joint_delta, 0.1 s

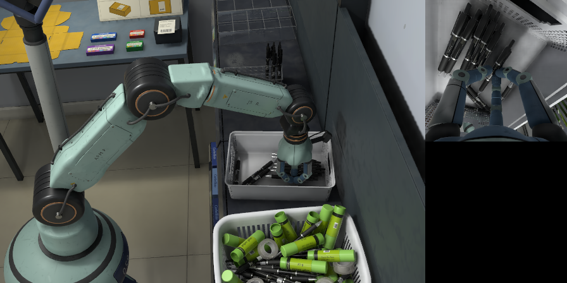R joints -12 33 78 -2 62 113, 561 119 26, 1 -1 -100, -17 -98 1, 5, tips 0 -17 147, 6 4 146, -6 4 146. Torso joints 292. Base. Camera 434 -744 1012, -7 72 -69, 100 1 -8

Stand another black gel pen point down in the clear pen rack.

R499482470501548499496t500508496i492494495m509494495
